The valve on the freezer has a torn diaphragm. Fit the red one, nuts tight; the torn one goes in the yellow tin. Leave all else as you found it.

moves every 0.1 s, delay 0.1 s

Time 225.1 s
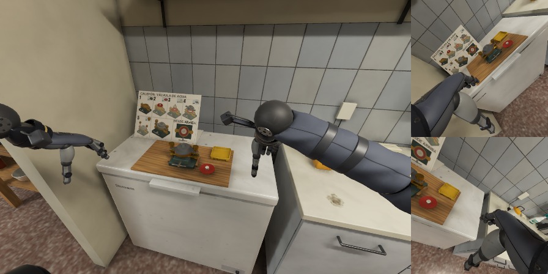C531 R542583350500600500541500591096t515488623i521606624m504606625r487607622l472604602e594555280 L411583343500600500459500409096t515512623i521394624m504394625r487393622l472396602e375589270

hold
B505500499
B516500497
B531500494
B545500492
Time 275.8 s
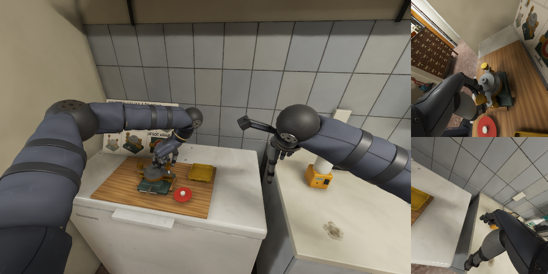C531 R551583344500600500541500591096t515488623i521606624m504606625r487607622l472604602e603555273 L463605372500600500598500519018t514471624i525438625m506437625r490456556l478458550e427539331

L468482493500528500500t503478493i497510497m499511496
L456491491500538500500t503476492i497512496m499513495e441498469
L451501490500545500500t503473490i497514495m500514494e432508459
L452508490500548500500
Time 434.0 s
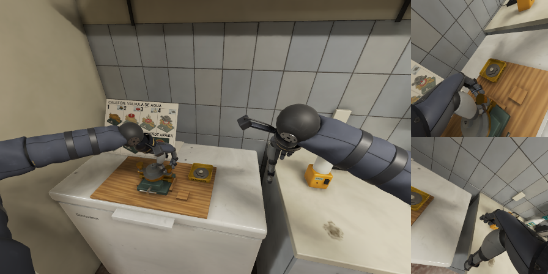C531 R551583344500600500541500591096t515488623i521606624m504606625r487607622l472604602e603556274 L463610372499600500433500426019t516471624i523436625m506436625r490457556l478459551e385553305

L499500501499537500500
L499500501500540500500e511503514
L500500501500544499500e517509521
L500500501499548499500
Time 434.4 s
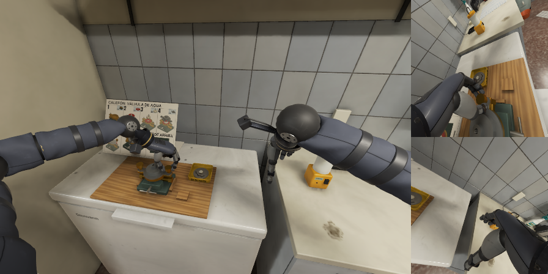C531 R551583344500600500541500591096t515488623i521606624m504606625r487607622l472604602e603556274 L463610373499600501403499475019t516470624i523436625m506436625r490457556l478459551e387554308

L500500501499552500500
L500500501499555500500t498485495i499508497m500509496l500499500
L501500501499556500500e547499535
L501500501499553500500
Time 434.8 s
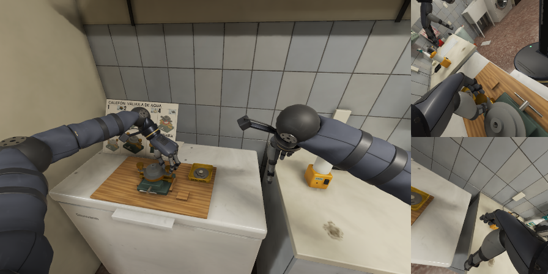C531 R551583344500600500541500591096t515488623i521606624m504606625r487607622l472604602e603556274 L463610373500600501414499550019t516470624i524436625m506436625r490457556l478458551e400556320

L501499500499543501500e540495523
L501499500499530501500
L501499500499515500500
hold
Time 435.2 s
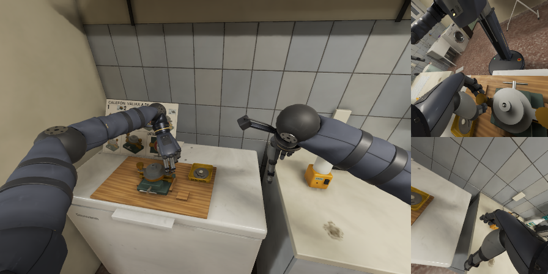C531 R551583344500600500541500591096t515488623i521606624m504606625r487607622l472604602e603556274 L463610373500600501453499588019t515470624i524436625m506436625r490457556l478458551e415555329

hold
L501499500499500501500
hold
hold
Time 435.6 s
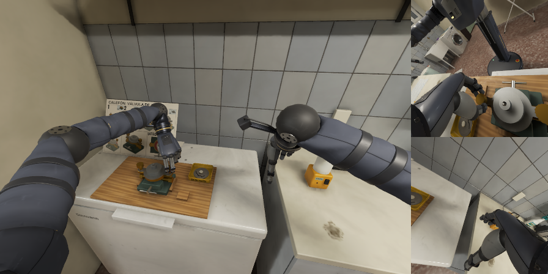C531 R551583344500600500541500591096t515488623i521606624m504606625r487607622l472604602e603556274 L463610373500600500455500589019t515470624i524436625m506436625r490457556l478458551e417555330

Lt499491498i499505499m500506498
L501498500500498500500t500498500i500501500m500501500
L501497500500491500500t500501500i500499500m500499500
L500496500500481500500t500502500i500497500m500497500
L500497500500467500500t500502500i500497500e472499485
